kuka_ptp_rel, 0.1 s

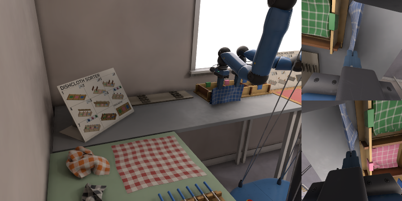R joints -36 18 85 -1 -101 -54, 464 59 126, 4 0 -100, 100 0 4, 2. L joints -3 3 104 0 -105 -87, 462 197 125, 4 0 -100, -100 -1 -4, 2. Torso joints 787. Base. Camera -765 1124 629, 87 -32 -38, -34 -94 0

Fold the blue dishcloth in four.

R: PTP_REL {A1 -1.11, A2 -1.85, A3 1.77, A4 -1.05, A5 1.23, A6 0.97}
R: GRIP(0.0)
L: PTP_REL {A1 -0.29, A2 -1.75, A3 1.09, A4 -0.24, A5 1.62, A6 0.38}
L: GRIP(0.0)
